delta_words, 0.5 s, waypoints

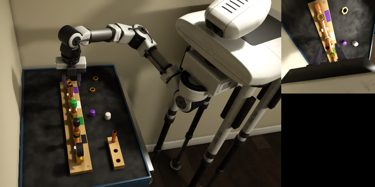R -166 774 829, 0 100 0, 97 0 23, 43. Base. Camera 923, 11 69 72, 99 -15 0

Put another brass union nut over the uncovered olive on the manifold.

R right 44 up 14 away 70 ccw 17
